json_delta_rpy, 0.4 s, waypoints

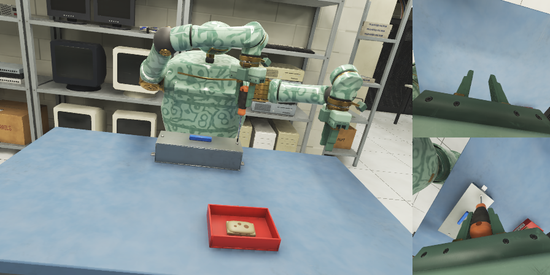R 423 123 235, 0 1 -100, 61 79 1, 31. L 520 399 150, -1 0 -100, 100 -1 -1, 36. Base. Camera 1376 -26 463, -93 4 -36, 0 99 12

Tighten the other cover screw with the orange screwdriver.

{"right": {"position": {"x": 0.6, "y": 3.3, "z": -3.4}, "rotation": {"roll": -0.1, "pitch": -0.4, "yaw": 39.6}, "grip": 0.00}, "left": {"position": {"x": -0.1, "y": 0.1, "z": -0.1}}, "base": {"forward": -0.1, "left": -0.1, "turn_left": 0.0}}
